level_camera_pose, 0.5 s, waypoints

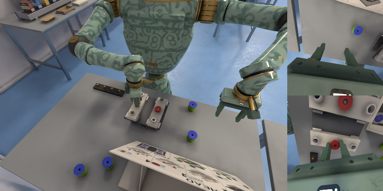R -45 544 430, 0 100 -1, 6 -1 -100, 28. L 314 488 309, 1 100 -1, -93 1 36, 62. Base. Camera 655, -2 76 65, 100 3 0
R489636357500600499506499400028 L578622327501600499407501536062 B500500500

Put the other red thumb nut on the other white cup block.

R489636358501600499415500448012
